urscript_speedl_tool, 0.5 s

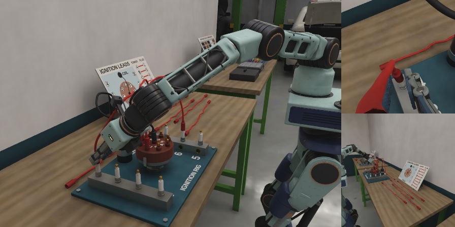R -203 389 673, -58 71 40, 57 0 82, 24. Base. Camera 1328, 0 36 93, 100 0 0

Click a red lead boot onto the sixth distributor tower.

speedl(in_tool([-0.008, 0.036, -0.130, -0.05, -0.08, 0.04]), a=5)
rq_move(211)
set_base([0.000, 0.000, 0.000])
